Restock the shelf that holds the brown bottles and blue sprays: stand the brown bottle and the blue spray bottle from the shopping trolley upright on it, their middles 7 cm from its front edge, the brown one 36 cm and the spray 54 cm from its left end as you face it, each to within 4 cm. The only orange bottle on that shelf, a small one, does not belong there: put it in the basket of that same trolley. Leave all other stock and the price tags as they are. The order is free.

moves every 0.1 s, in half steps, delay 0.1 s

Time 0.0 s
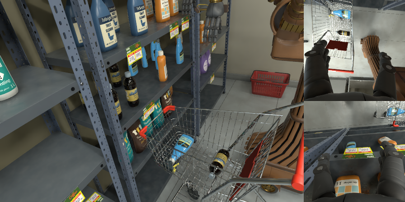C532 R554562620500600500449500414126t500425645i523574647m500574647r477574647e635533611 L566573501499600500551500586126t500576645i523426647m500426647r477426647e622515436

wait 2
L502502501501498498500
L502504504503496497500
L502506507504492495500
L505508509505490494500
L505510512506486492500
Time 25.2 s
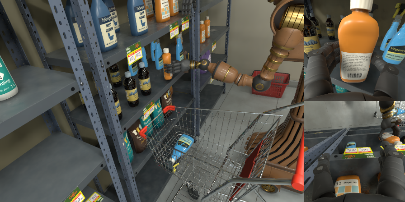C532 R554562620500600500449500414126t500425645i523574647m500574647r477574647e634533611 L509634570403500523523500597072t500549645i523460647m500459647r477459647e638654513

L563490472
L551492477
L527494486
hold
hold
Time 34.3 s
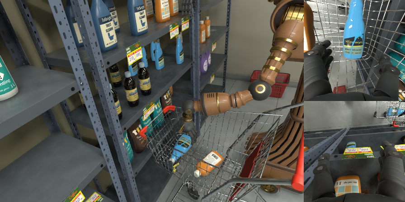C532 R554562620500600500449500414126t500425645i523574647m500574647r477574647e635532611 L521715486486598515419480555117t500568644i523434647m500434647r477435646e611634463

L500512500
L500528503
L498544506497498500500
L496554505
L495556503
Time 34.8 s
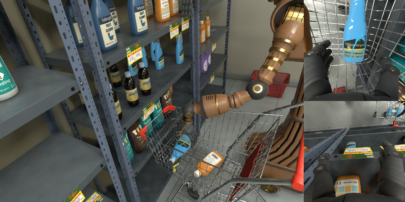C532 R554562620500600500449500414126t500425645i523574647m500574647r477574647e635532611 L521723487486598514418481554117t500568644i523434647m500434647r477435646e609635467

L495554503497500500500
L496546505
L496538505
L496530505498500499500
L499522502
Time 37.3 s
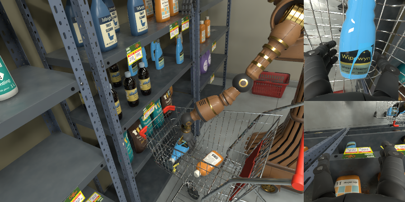C532 R554562620500600500449500414126t500425645i523574647m500574647r477574647e634533611 L519738489487598513418482555089t500556645i523449647m500449647r477450646e598633484

Lt500508500i500512500m500512500r500501500
Lt500496501i500501500m500501500r500502500
Lt500480501i500505500m500506500r500508500
Lt500467499i500510499m500512499r500514499
Lt500468498i500514499m500516499r500516499
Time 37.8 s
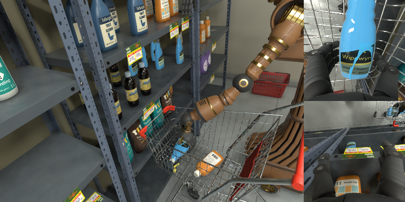C532 R554562620500600500449500414126t500425645i523574647m500574647r477574647e634533611 L519738489487598513418482555082t500555646i523457647m500455647r477455647e598633484

Lt500466496i500520497m500522497r500522497
L500490500t500465495i500521497r500523497
Re504492498 L500476500
R503498500 L498458499i500520497
L503444500499500502500
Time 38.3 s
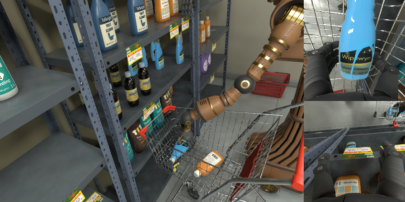C532 R554562620500600500449500414126t500425645i523574647m500574647r477574647e634533611 L519735489487598512418482555080t500554645i523458647m500456647r477455646e600634482

L504440501
L503448500497502503500
L503466500495506506500
L507486498491510508500
L508496496488512511500
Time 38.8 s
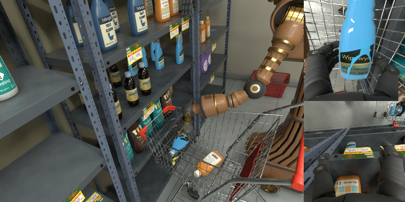C532 R554562620500600500449500414126t500425645i523574647m500574647r477574647e635532611 L520724489484598509420482558080t500554645i523458647m500456647r477455646e608636471

L510502498487516515500
L507502498485518518500
L507496498483520520500
L501486498483520520500
L496480502485520521500
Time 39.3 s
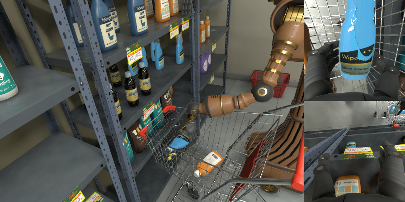C532 R554562620500600500449500414126t500425645i523574647m500574647r477574647e635532611 L521725487470595499434480573080t500554645i523458647m500456647r477455646e617640468

L490474502489518519500
L490470502490514515500
L493474502493510512500
hold
L501494498
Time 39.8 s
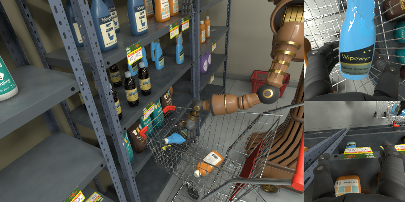C532 R554562620500600500449500414126t500425645i523574647m500574647r477574647e635532611 L519719488456590495448479583080t500554645i523458647m500456647r477455646e622641465

hold
hold
L495478503498504506500
L486460507494508513500
L479440506492510519500
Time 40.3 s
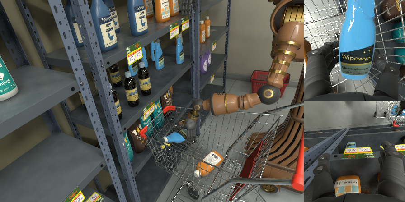C532 R554562620500600500449500414126t500425645i523574647m500574647r477574647e635532611 L518716488454588495450478584080t500554645i523458647m500456647r477455646e622641464

L476428506491512524500
L473414511491516526500
L470406517490518528500
L469402524490518531500
L471404528490518531500
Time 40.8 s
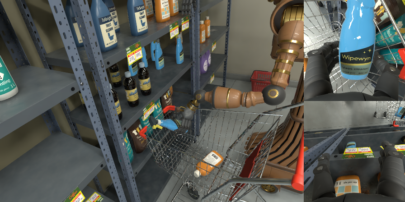C532 R554562620500600500449500414126t500425645i523574647m500574647r477574647e635532611 L509695491434575495468477592080t500554645i523458647m500456647r477455646e624638457

L476404538490518531500
L481404544491518529500
L489408548491518529500
L494412550490520531500
L502418559493520530500
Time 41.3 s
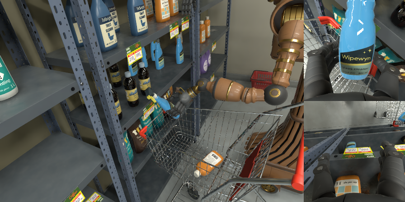C532 R554562620500600500449500414126t500425645i523574647m500574647r477574647e635532611 L503670503415553503491480598080t500554645i523458647m500456646r477455646e624636454

L509424567493520530500
L518432575493520530500
L526438582494520529500
L531444584494520529500
L534448584495518527500
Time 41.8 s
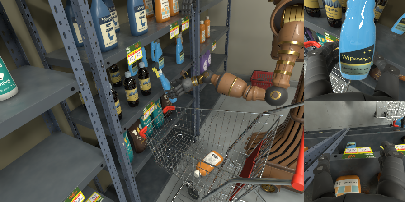C532 R554562620500600500449500414126t500425645i523574647m500574647r477574647e635532611 L507651523406529517514488598080t500554645i523458647m500456646r477456646e629641459

L537450586495518527500
L539450585495518527500
L538456576497514526500
L536462566498512522500
L529470553497512519500
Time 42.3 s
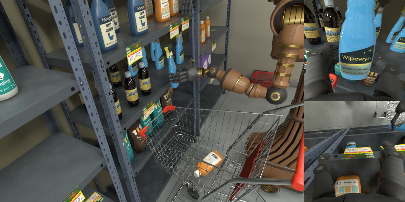C532 R554562620500600500449500414126t500425645i523574647m500574647r477574647e635532611 L517638546405507530530498595080t500554645i523458646m500457646r477456646e639651476

L522476539498510514500
L512488520501504508500
L505494507
hold
L501496498
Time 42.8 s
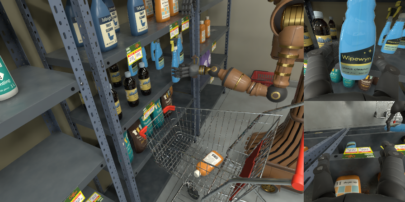C532 R554562620500600500449500414126t500425645i523574647m500574647r477574647e635532611 L520634553406498535535502594080t500554645i523458646m500457646r477456646e644654484

hold
hold
L486498507500502500500
L472498515
L458500522
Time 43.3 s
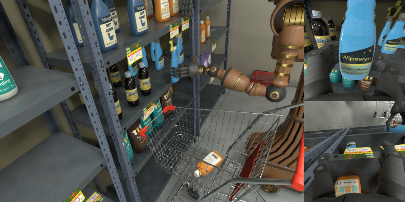C532 R554562620500600500449500414126t500425645i523574647m500574647r477574647e635532611 L518634554407498536536502593080t500554645i523458646m500457646r477456646e642654485

L450502526
L447500526
L451498524
L455500522
L459502521
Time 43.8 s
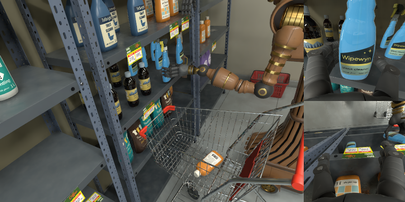C532 R554562620500600500449500414126t500425645i523574647m500574647r477574647e635532611 L504636561407499536536502593080t500554645i523458646m500457646r477456646e631652494

L462502518
L467500514
L474502512
L480506512
L488508508
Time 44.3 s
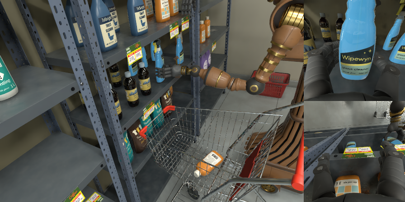C532 R554562620500600500449500414126t500425645i523574647m500574647r477574647e635532611 L494638565407499536536502593080t500554645i523458646m500457646r477456646e623650501

Re499506502 L496510502
L499510502
R502500501 L499508504
hold
hold
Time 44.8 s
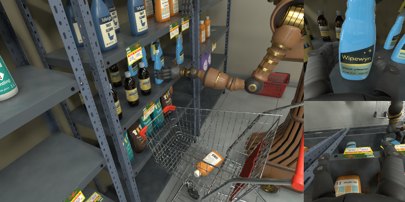C532 R554562620500600500448500414126t500425645i523574647m500574647r477574647e635533611 L492641566407498536536502593080t500554645i523458646m500457646r477456646e622649503

hold
hold
L504502495t500473499i500514499m500516499r500516499
L507502495t500491501i500505500m500505500r500505500
Lt500501500i500499500m500499500r500499500
